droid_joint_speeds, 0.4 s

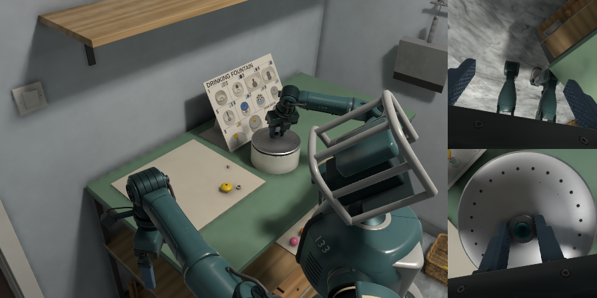R joints 71 122 -64 114 -94 84 -120, 240 -611 126, 16 -31 -94, -90 -43 -1, 31. L joints 134 27 -113 80 -52 97 -132, 471 142 269, 0 0 -100, 0 -100 0, 110. Torso joints 261. Base. Camera 244 676 964, 12 -80 -58, -99 -15 0

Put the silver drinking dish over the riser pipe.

[-0.01, 0.01, -0.06, 0.02, -0.02, -0.06, 0.02, 0.81, 0.00, 0.00, 0.00, 0.00, 0.00, 0.00, 0.00, 0.00, 0.000, 0.000, 0.000, 0.000]
